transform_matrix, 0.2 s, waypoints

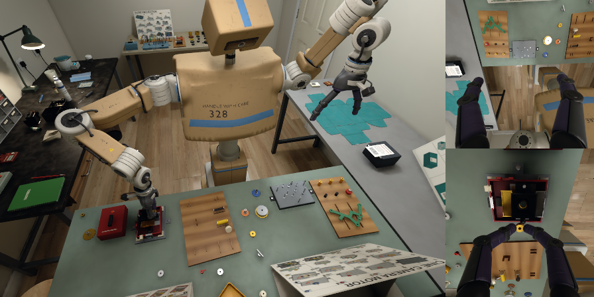R 299 -377 98, 1 -1 -100, -100 3 -1, 11, tips 0 -14 146, 0 13 147. L 298 282 478, 0 0 -100, 0 -100 0, 126, tips 0 75 146, 0 -74 147. Base. Camera 773 -180 888, -69 13 -71, 20 98 -1
right matrix: -0.027 -1.000 0.007 0.299 -1.000 0.027 -0.008 -0.377 0.008 -0.007 -1.000 0.098; gripper: 0.011; thumb: 0.000 -0.014 0.146; index: 0.000 0.013 0.147
left matrix: 1.000 0.000 -0.003 0.298 0.000 -1.000 -0.001 0.282 -0.003 0.001 -1.000 0.478; gripper: 0.126; thumb: 0.000 0.075 0.146; index: 0.000 -0.074 0.147
base: 0.000 0.000 0.000

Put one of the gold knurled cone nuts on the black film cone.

right matrix: 0.001 -1.000 -0.003 0.293 -1.000 -0.001 -0.005 -0.376 0.005 0.003 -1.000 0.097; gripper: 0.000; thumb: 0.000 -0.007 0.144; index: 0.000 0.005 0.144
left matrix: 1.000 0.000 -0.002 0.298 0.000 -1.000 0.000 0.282 -0.002 0.000 -1.000 0.478
